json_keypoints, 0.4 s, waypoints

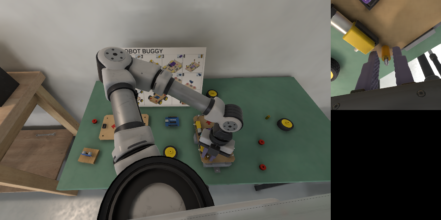R 400 -201 64, -17 11 -98, -56 -83 0, 22. Base. Head -7 54. Camera 242 -9 634, 58 -7 -81, -13 -99 0
{"arm": {"points": [420.9, -215.0, 181.4, 411.6, -184.1, 64.0, 388.3, -218.6, 64.1]}, "base": [0.0, 0.0, 0.000], "head": [-0.128, 0.948]}

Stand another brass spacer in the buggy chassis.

{"arm": {"points": [424.7, -219.1, 222.9, 416.1, -188.7, 105.2, 392.6, -223.0, 105.5]}}
